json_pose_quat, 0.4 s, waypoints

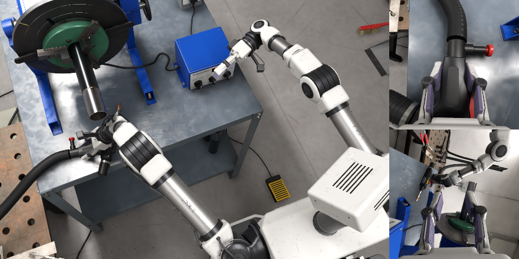R 649 60 252, -39 91 -16, -27 5 96, 40. L 631 594 23, 7 71 -70, 99 -10 0, 40. Camera 15 404 1386, 37 -15 -92, -35 -94 1
{"right": {"position": [0.649, 0.060, 0.252], "rotation": [0.055, 0.238, -0.722, -0.647], "gripper": 0.040}, "left": {"position": [0.631, 0.594, 0.023], "rotation": [0.257, -0.685, -0.619, -0.286], "gripper": 0.040}}

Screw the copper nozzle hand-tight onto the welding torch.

{"right": {"position": [0.649, 0.059, 0.253], "rotation": [0.054, 0.238, -0.722, -0.647]}, "left": {"position": [0.630, 0.594, 0.022], "rotation": [0.257, -0.685, -0.619, -0.285], "gripper": 0.063}}
